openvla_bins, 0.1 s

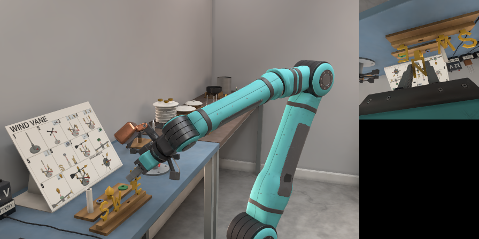R -142 173 1083, -65 60 47, -43 23 -87, 31. Camera 1340, -1 -97 -24

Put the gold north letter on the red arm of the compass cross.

145 121 139 128 126 127 1
